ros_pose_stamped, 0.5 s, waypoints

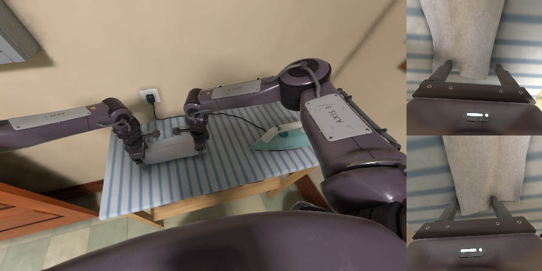R 497 -68 14, 0 0 -100, 100 0 0, 76. L 496 180 18, 0 0 -100, -100 0 0, 100. Base. Camera 129 -14 631, 57 -12 -81, -20 -98 0
right_pose: {position: {x: 0.4965, y: -0.0677, z: 0.0137}, orientation: {x: 0.707, y: 0.707, z: 0.000, w: 0.001}}
right_gripper: {position: 0.0757}
left_pose: {position: {x: 0.4956, y: 0.1801, z: 0.0176}, orientation: {x: -0.708, y: 0.707, z: 0.001, w: 0.000}}
left_gripper: {position: 0.0995}
base: {forward: 0.0000, left: 0.0000, turn_left: 0.000}

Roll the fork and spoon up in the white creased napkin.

right_pose: {position: {x: 0.4905, y: -0.0683, z: 0.0117}, orientation: {x: 0.707, y: 0.707, z: 0.000, w: 0.000}}
right_gripper: {position: 0.0517}
left_pose: {position: {x: 0.4879, y: 0.1807, z: 0.0178}, orientation: {x: -0.708, y: 0.706, z: -0.003, w: 0.002}}
left_gripper: {position: 0.0381}
base: {forward: 0.0000, left: -0.0001, turn_left: 0.000}
